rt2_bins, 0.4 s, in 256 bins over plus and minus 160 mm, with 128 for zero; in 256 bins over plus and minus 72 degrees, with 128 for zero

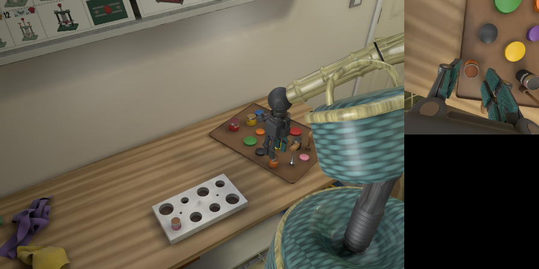R 630 -176 93, 1 1 -100, 30 -95 -1, 51. Camera -194 346 949, 75 -21 -63, -32 -94 -7

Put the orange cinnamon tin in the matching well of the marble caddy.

0 128 128 125 128 128 128 140
